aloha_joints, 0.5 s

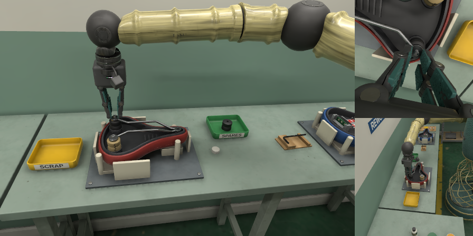R joints 96 -10 84 70 95 86 -94, 715 363 125, 5 0 -100, 13 99 0, 18. Torso joints 599. Camera 87 383 511, 78 -27 -56, -30 -95 5
[1.672, -0.166, 1.473, 1.218, 1.658, 1.492, -1.632, 0.16, 0.599]

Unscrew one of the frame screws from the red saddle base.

[1.687, -0.169, 1.453, 1.219, 1.703, 1.530, -0.630, 0.16, 0.600]
